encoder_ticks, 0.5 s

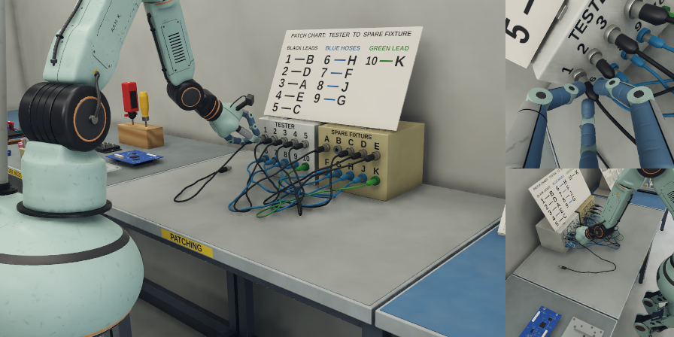R joints -18 23 128 -144 37 -30, 542 96 116, 81 -9 -58, -59 -14 -80, 15, tips 0 -15 147, 14 6 145, -16 6 145. Torso joints 272. Base. Camera -468 -923 415, 68 69 -26, 70 -71 -4
1843,2309,3506,413,2472,1708,15,0,-15,147,14,6,145,-16,6,145,272,0,0,2048

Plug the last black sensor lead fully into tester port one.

1836,2305,3512,432,2473,1699,21,0,-17,147,13,7,146,-13,8,147,272,0,0,2048
